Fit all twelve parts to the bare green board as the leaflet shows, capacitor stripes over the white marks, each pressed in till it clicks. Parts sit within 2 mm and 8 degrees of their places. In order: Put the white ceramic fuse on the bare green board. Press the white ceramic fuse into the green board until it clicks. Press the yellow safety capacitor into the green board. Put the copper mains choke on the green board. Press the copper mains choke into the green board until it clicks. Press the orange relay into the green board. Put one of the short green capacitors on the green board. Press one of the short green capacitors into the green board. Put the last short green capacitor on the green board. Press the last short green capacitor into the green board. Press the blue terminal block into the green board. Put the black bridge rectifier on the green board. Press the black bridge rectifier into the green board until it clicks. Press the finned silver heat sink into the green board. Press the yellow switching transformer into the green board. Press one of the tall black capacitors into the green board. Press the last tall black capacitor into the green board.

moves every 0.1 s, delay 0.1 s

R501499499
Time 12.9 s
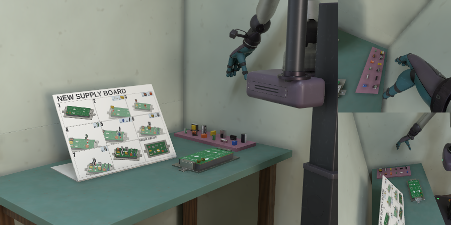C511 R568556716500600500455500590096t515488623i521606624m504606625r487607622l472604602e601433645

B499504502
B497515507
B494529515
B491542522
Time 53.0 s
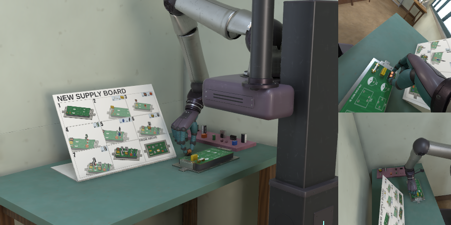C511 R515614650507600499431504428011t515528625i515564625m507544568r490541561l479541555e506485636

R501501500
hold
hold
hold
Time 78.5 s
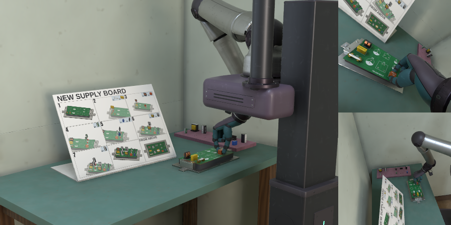C511 R547618663494600496430499572002t516535624i516560625m506544568r490541561l478540555e530491655

R501511500t506540478e497513502
R501512500m500500497r500501497l500500498
Rt505540478i508462478m500501498l500501498
R500509500m500501498r499501498
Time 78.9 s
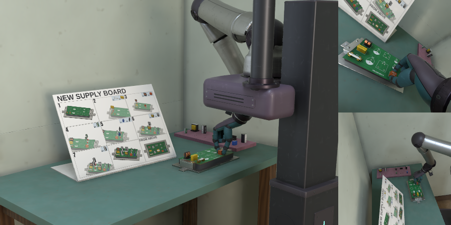C511 R547619663494600496430498572001t516536624i516560625m507544565r490542558l479541552e529492655

R500503500
R500498499
R500497499
R500496500
hold
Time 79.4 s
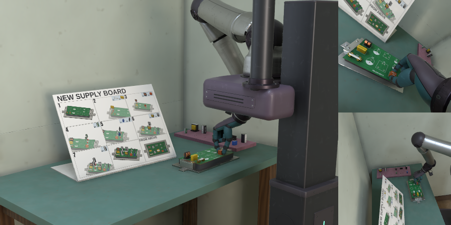C511 R547619663494600496430499572002t516536624i516560625m507545563r490543556l478542551e529492654

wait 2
Rt504532485i506470485
R500498499t501511496i502489496
Rt500499500i500501500
R500497500
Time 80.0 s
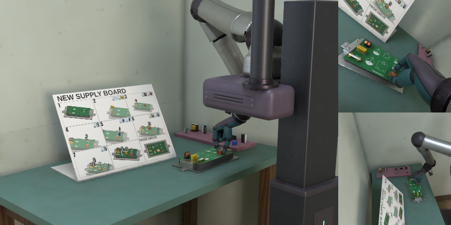C511 R547618663494600496430499572004t516534625i516561625m507545563r490543556l478542551e529491654

R500487501t500498500i500502500
R501476506500499500500t500497500i499504500
R501469524500498500500t500494499i499506500m500500502r500499502l501498502
R501469544500496500500i500503500m500499507r500498506l500499503
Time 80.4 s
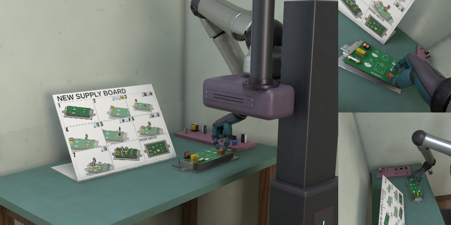C511 R546613665494600496430499571010t515530625i515565625m507545563r490542557l479541552e530485653

R500475566500494500500t500498500i500501500m500499505r500499505l501498506e508479495
R500483580500492499500l500499504e509494502
R500490588501491499500m500499504r500500502l500500503e509509508
R501496590501490498500r500500502l500500502
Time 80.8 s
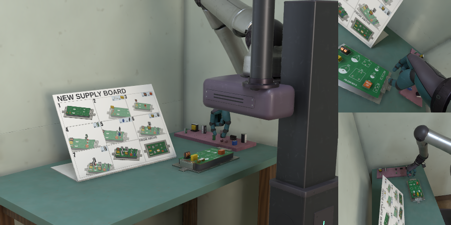C511 R546606688495600495424499565013t515527625i515566625m507543569r490541562l478540557e532481652

R501499588501490499500r500500502
R501501583501491499500m500500502r500500502
R501504573501492499500l501500501
R500508561501493499500m499501502
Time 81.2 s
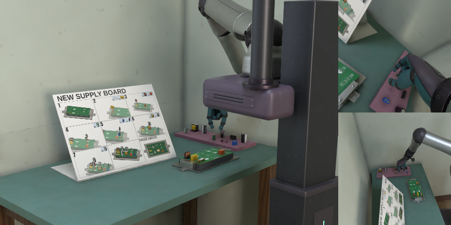C511 R547607715497600495418500557012t515528625i515566625m507542573r490541565l479539559e537491658

R499512544501494500500r500499501
R499514528
R500512514r500499501
R500508506
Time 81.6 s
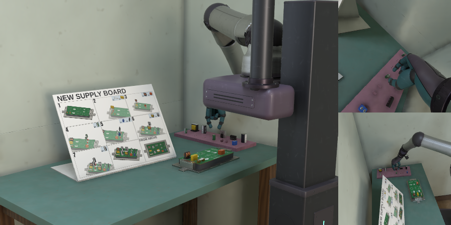C511 R547611727497600495415500553012t515528625i515566625m506543574r490540566l479539559e542501661

R500504501
hold
hold
hold
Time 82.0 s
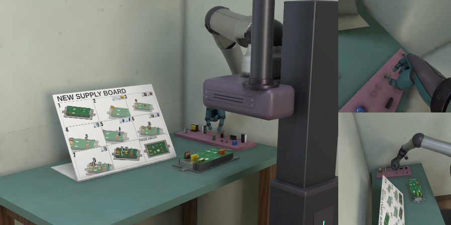C511 R547612727497600495415500553012t515528625i515566625m506543574r490540566l479539559e542502661

hold
R499505498
R498510497
R497516496
R498518496
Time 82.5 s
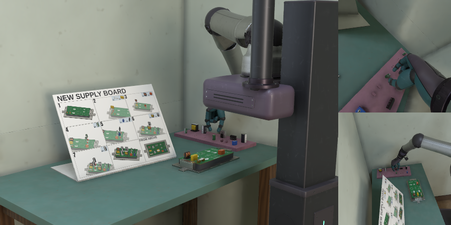C511 R547615727497600495415500553012t515528625i515566625m506543574r490540566l479539559e542504662

R498516496
R499513497
hold
R500503499
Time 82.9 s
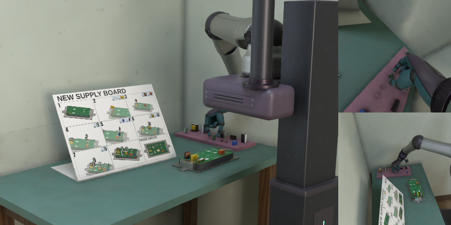C511 R546619726497600495415500553012t515528625i515566625m506543574r490540566l479539559e542506662

hold
R501500499t500506500i500495500
hold
Rt499506500i500494500
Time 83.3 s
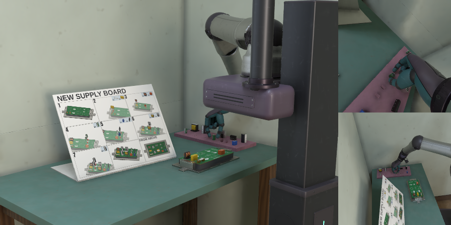C511 R546620726497600496415500553009t515530625i515564626m506543574r490540566l479539559e542507662

Rt499505500i500494500
Rt500505500i501494500
Rt500501499i500498499
Rt501505498i501495498m500500499r500500499l500500499
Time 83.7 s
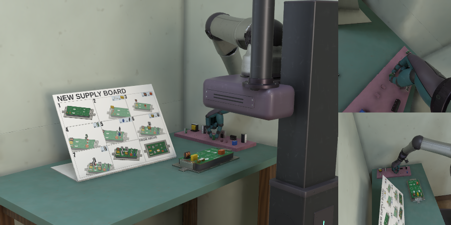C511 R546620726497600496415500553002t515534625i516559626m506543574r490540566l479539559e542507662

Rm500500497r500500497l500500498
Rt501507499i501495499l500500497
Rt501506499m500500497r500500497
Rm500500497r500501498l500500498
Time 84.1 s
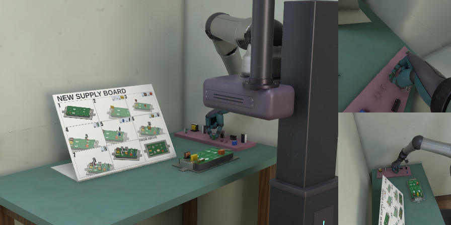C511 R546620726497600495415500553002t515535625i516559626m506544571r490540563l479540557e542507662

hold
hold
R500489499
R500479498500501500500
R499471496500504500500
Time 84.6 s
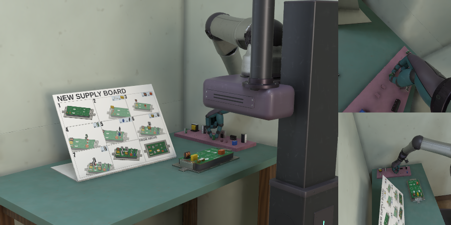C511 R546619726497600495415500553002t515535625i516559626m506544569r490541562l478540555e542505662

R498470491500508500500
R497474484500515500500
R495480477500523500500
R494486471500532500500
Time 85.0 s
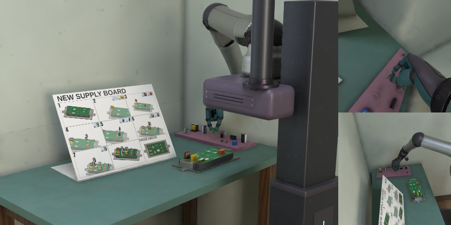C511 R546610723496600496421500561002t515535625i516559626m506544569r490541562l478540555e538495659

R493490467500539500500e470463476
R493493464500546499500e464466471
R493495462499552499500e456474466
R494498461499557499500e447483460
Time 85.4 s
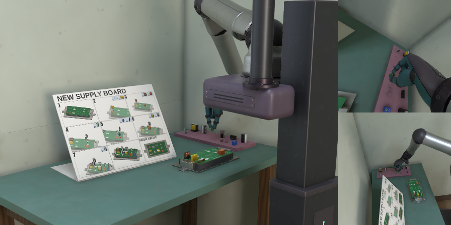C511 R543607714495600498454499589002t515535625i516559626m506544569r490541562l478540555e527484651

R495499461499561500500e438493452
R495500461500564499500
R494499462500567499500
R493499462500568499500
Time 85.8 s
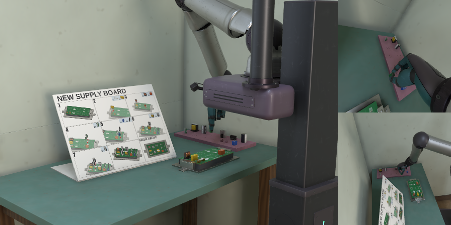C511 R541607703495600501518500598002t515535625i516559626m506544569r490541562l478540555e507482635

R492499462500569500500
R492500463501569500500
R491501466501567500500e468526462
R491502468500565500500e480524478
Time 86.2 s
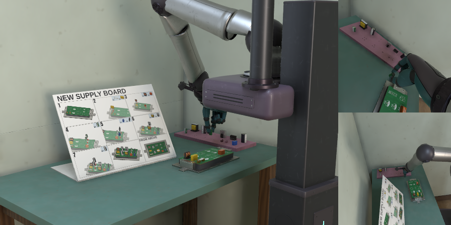C511 R539606691497600504580500559002t515535625i516559626m506544569r490541562l478540555e492489618

R492503471500562500500e491521495
R493504474499557499500
R494504477499552499500
R495505479499546499500
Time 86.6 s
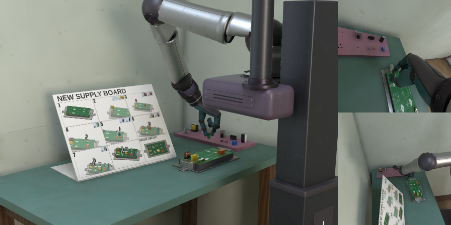C511 R536608682500600506600500497002t515535625i516559626m506544569r490541562l478540555e490494617

R496506482500540500500
R497508485500531500500
R498510489500523500500
R500514494500514500500
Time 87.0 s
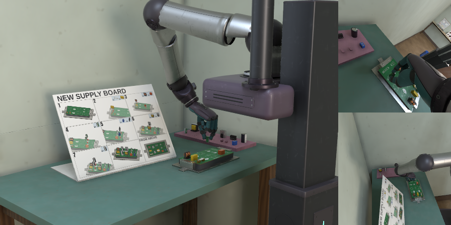C511 R535610676503600505590500456002t515535625i516559626m506544569r490541562l478540555e491498621

R501516497
R501513499
R502508499
hold
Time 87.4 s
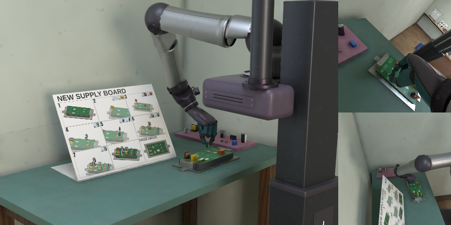C511 R534614674503600505585500448002t515535625i516559626m506544569r490541562l478540555e492501623

R502502499
hold
hold
R501500500
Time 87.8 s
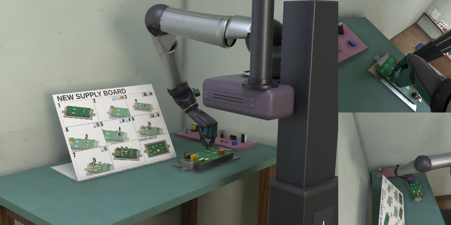C511 R535615674503600505585500448002t515535625i516559626m506544569r490541562l478540555e492501623

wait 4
R502500500
hold
hold
hold
R502500499
hold
R502501499
R502501498
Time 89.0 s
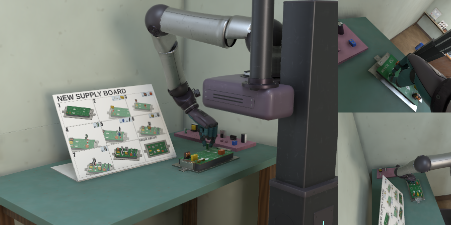C511 R535615674503600505585500448002t515535625i516559626m506544569r490541562l478540555e492502623

R502502498
R502502498
R501502498
R501502499
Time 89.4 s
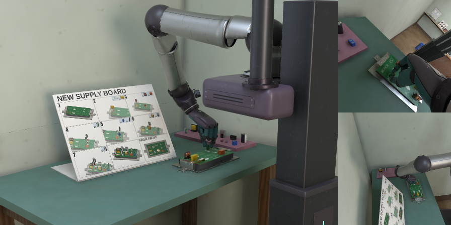C511 R535616674503600505585500448002t515535625i516559626m506544569r490541562l478540555e492502623

R501503500
hold
Rt502506498m500500499r500501499l501501499
hold
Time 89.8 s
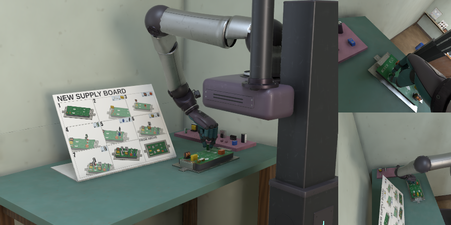C511 R535616674503600505585500448001t515535625i516559626m506544569r490541562l478540555e492502623

hold
R501499499
R501497500
R501496501
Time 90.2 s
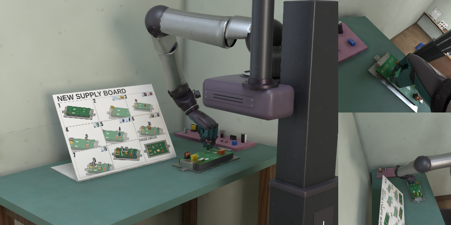C511 R535616674503600505585500448001t516535624i516559626m506544568r490542561l479541555e492502623

R501496502
hold
hold
hold
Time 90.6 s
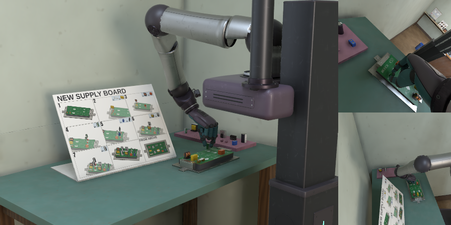C511 R535615674503600505585500448002t516535624i516559626m506544568r490542561l479541555e492501623

R501500500
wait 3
R500500498
hold
R500501497
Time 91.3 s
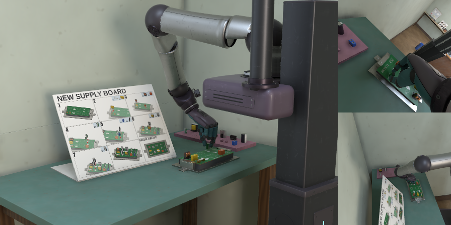C511 R535615674503600505585500448002t516535624i516559626m506544568r490542561l479541555e492502623

R501501498
hold
R502501499t500505499
R502502498
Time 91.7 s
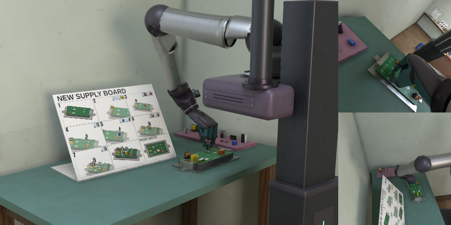C511 R535616674503600505585500448002t516535624i516559626m506544568r490542561l479541555e492502623

R502502498
R502503499
hold
R501502500
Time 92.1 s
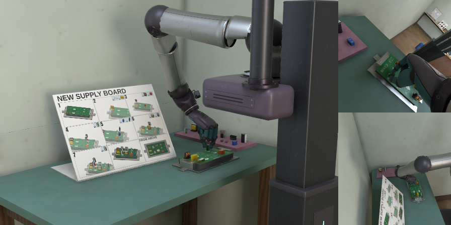C511 R535617673503600505585500448002t516535625i516559626m506544568r490542561l479541555e491502623

hold
hold
Rt500504499i500496499
Rt500501500i500499500
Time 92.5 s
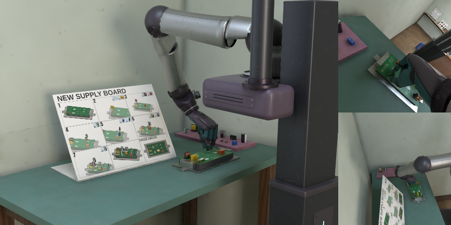C511 R535617673503600505585500448002t516535625i516559626m506544568r490542561l479541555e491502623

Rt500499500i500501500
Rt500497500i500503500
Rt500495500i499505500
Rt500495499i499506499m500500502r500500502l500500502
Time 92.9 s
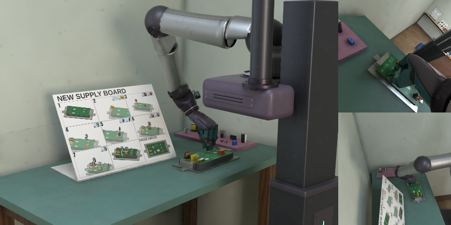C511 R535617673503600505585500448006t515532625i516562626m506544568r490542561l479541555e491503623

Ri500503500r500499503
Rt500499500i500501500m500500502r500498503l500500502
R501498500m500500502r500499503l500500502
R501494500m500500502
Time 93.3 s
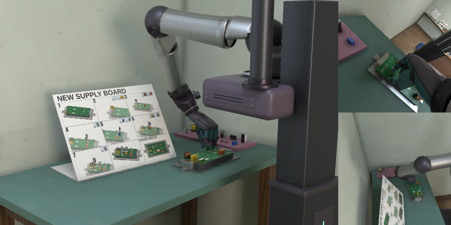C511 R535617673503600505585500448011t515529625i516565626m506544571r490540564l479540557e491503623

R501489500t500506500i500494500m500500503r500500502l500499503
R502487499m500500503
R502488499t499506500i500493500
R501492500499500499500t500505500i501493500
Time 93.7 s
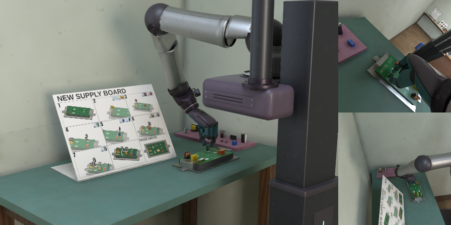C511 R535614673503600505585500448002t515534625i516559626m506544574r490540566l478539560e491500623

R500497500498500497500t500505500i501493500
R500505501t500505500i501493499
R499511501t500505500
R499513501t500503499i501496499
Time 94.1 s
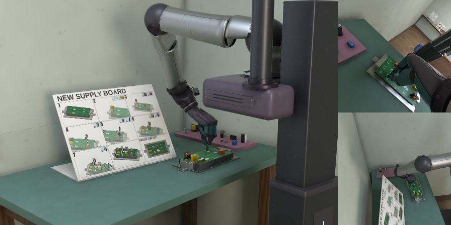C511 R535614673506600503585497448000t515539625i517552626m506544574r490540566l478539560e491502623

R499513501t500505498i501494498m500500498r500501498l501500498
R500513500m500500497r500500497
Rm500500497r500500497l500500497
Rm500500497r500500497
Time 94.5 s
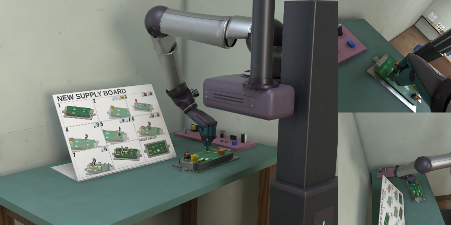C511 R535614674507600503585496448000t515539624i517551625m506544571r490540563l479540557e491503623

Rm500500497l500500498
hold
Rr500501499l500501498
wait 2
R499500501t501504499i501497499l501500500
R498490505500498501500t500498500i499504501m500500502r500500502l501499502
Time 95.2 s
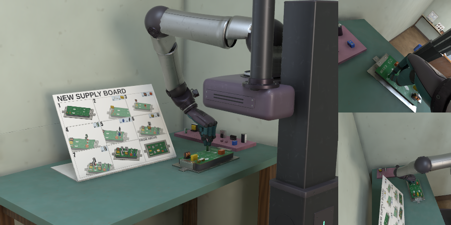C511 R535614674507600503585496448000t515539624i517551626m506544569r490541561l478540555e491503623

R495482521500491501500t500491500i498512500m500500505r500498503l501498503
R493476539500482501500t500488500i498513499m500500505r500498503l500498503
R491477557500470501500m500500502r500500502l500500502
R489483570500460501500m500500501r500500502l500500502
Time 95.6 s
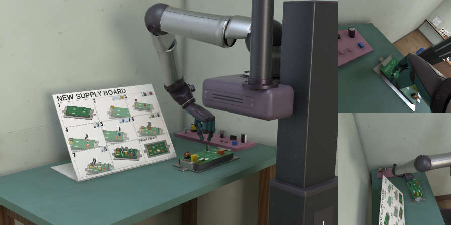C511 R533609683505600504592497462010t515530624i515564625m506544574r490540564l479538558e492500624

R487490578500450501500
R486494581500443501500r500500501l500500501
R486497582501437501500
R485498582501433501500
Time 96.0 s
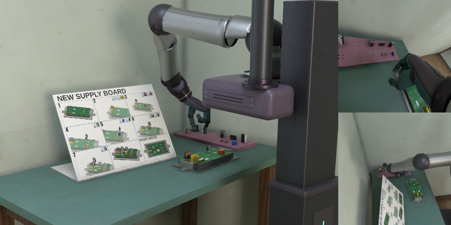C511 R529606709501600504598498519012t515528624i515566625m506544574r490540566l479539560e495501628

R485499582501431501500
R485500581500432501500
R486502578500435501500
R487504572501439501500
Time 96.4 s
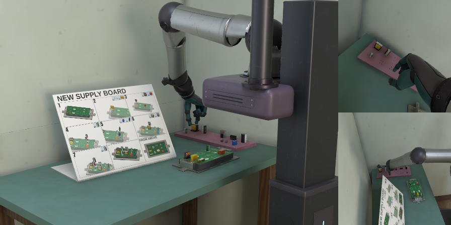C511 R524607734497600502560500580012t515528624i515566625m506544574r490540566l479539560e507498641

R489505564501447502500
R492505554502456502500
R495506541502468502500
R498508528502479502500
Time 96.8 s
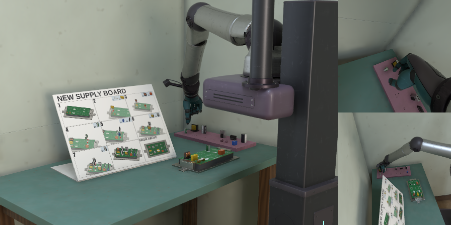C511 R521610752496600499513501599012t515528624i515566625m506544574r490540566l479539560e531500657

R499508515
R500507506501495501500
hold
hold
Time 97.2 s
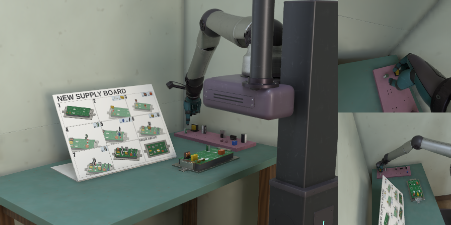C511 R520612756495600500503500600012t515528624i515566625m506544574r490540566l479539560e538504661

hold
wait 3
R499500498
hold
hold
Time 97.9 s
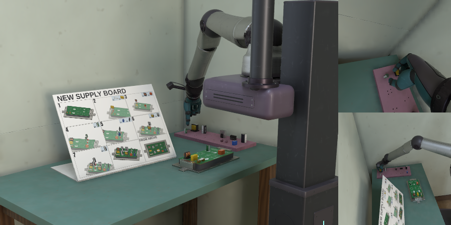C511 R520612756495600500503500600012t515528624i515566625m506544574r490540566l479539560e538505661

hold
hold
R498504499
R496509499
R495515498500499500500
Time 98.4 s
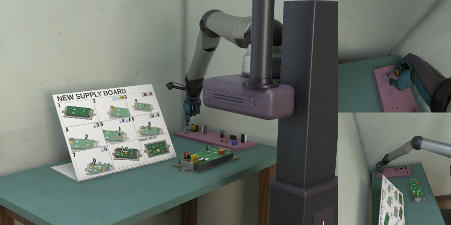C511 R520613756495600500503500600012t515528624i515566625m506544574r490540566l479539560e538505661

R495516499
R497515499
R498512499
hold
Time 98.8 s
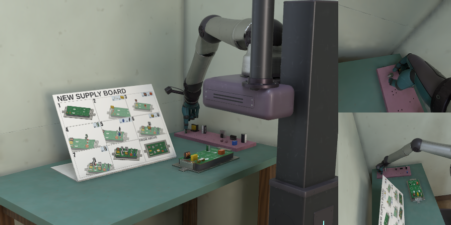C511 R518618756495600500502500600012t515528624i515566625m506544574r490540566l479539560e537511661

hold
hold
R501500499t500505500i500496500
hold
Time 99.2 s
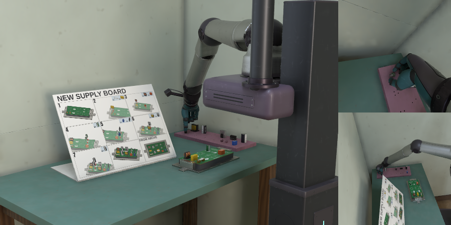C511 R518620756495600500502500600012t515528624i515566625m506544574r490540566l479539560e537512661

hold
Rt500504500i501496500
Rt500504500
Rt500504500i501496500
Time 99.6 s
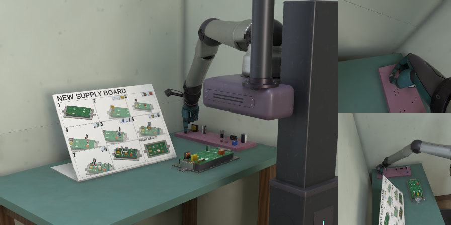C511 R518620756495600500502500600003t515534624i516560625m506544574r490540566l479539560e537512661

Rt500500499i499500500
Rt500503499i500496499m500500498r500501499l500501499
Rm500500497r500500497l500500498
Rt500504499m500500497l501500497
